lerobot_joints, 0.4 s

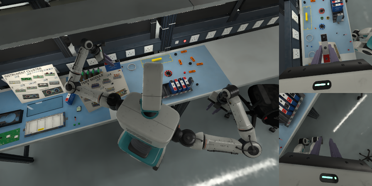R joints 103 74 -70 120 -70 115 66, 331 -337 1063, 1 0 -100, -25 -97 0, 33. L joints 91 101 -54 103 117 -103 -32, 335 461 1116, 33 -33 -89, -71 -71 0, 26. Torso joints 333. Base. Camera -219 -116 2004, 41 25 -87, 48 -88 -3
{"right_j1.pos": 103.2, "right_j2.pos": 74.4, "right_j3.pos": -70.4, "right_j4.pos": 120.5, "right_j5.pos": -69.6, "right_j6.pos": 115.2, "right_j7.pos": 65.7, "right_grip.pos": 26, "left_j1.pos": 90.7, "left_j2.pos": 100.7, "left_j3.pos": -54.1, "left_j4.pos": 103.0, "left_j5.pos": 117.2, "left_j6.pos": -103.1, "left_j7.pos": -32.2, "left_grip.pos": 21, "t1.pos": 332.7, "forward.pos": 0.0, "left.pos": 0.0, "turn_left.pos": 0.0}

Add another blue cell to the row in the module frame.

{"right_j1.pos": 102.9, "right_j2.pos": 74.8, "right_j3.pos": -70.5, "right_j4.pos": 120.8, "right_j5.pos": -69.8, "right_j6.pos": 114.8, "right_j7.pos": 65.6, "right_grip.pos": 26, "left_j1.pos": 89.3, "left_j2.pos": 86.4, "left_j3.pos": -53.7, "left_j4.pos": 105.2, "left_j5.pos": 119.4, "left_j6.pos": -102.1, "left_j7.pos": -34.4, "left_grip.pos": 11, "t1.pos": 335.3, "forward.pos": 0.0, "left.pos": 0.0, "turn_left.pos": 0.0}
